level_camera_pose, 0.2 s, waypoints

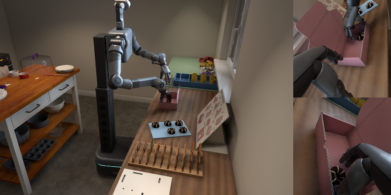R 172 848 1655, -4 100 -5, 76 6 65, 60, tips 17 9 123, 27 86 125, 6 85 124, -13 40 67. L 181 748 1920, -1 100 0, -49 0 87, 96, tips 16 13 122, 29 -105 124, 6 -107 125, -13 -40 67. Base. Camera 891, 1 44 90, 100 -2 0
R543712664496600495576506565060t500500500i500500500m500500500r500500500 L545687730499600500451500587096t500500500i500500500m500500500r500500500 B500500500

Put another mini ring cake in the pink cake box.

R543700663496600495576506565044t501515499i500494500m500494499r500500497 Lm500499500
